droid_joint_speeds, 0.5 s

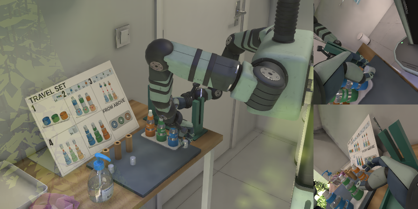R joints 67 43 44 86 -58 -13 -16, 476 -92 99, -6 100 -4, 100 6 0, 40, tips 13 13 104, 20 66 105, 5 66 105, -8 34 55. L joints 110 11 25 111 -7 -14 -108, 350 31 53, 0 1 -100, 36 93 1, 14, tips 13 -26 104, 20 -53 105, 5 -52 105, -8 -34 50. Torso joints 798. Base. Camera -63 1332 953, 33 -81 -48, -93 -37 0

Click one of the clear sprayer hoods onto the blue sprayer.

[0.00, 0.00, 0.00, -0.01, 0.00, 0.00, 0.01, 0.50, 0.000, 0.000, 0.000, 0.000, 0.000, 0.000, 0.000, 0.000, 0.000, 0.000, 0.000, 0.000, 0.47, 0.03, 0.17, -0.06, 0.06, -0.44, 0.34, 1.00, 0.000, 0.000, 0.000, 0.000, 0.000, 0.000, 0.000, 0.000, 0.000, 0.000, -0.001, -0.002, 0.000, 0.000, 0.000, 0.000]
